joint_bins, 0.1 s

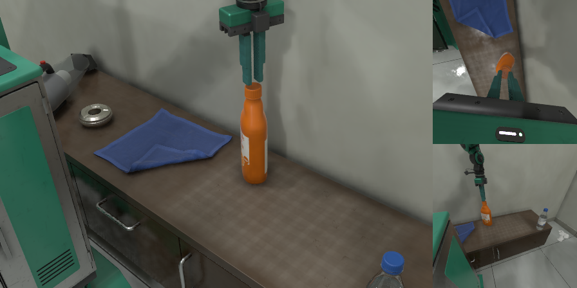R joints -48 75 64 71 70 21 49, 483 607 275, 0 0 -100, 34 94 0, 17. Camera 1115 -143 797, -58 57 -58, 73 68 -6

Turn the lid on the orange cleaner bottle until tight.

128 128 128 129 128 127 128 34
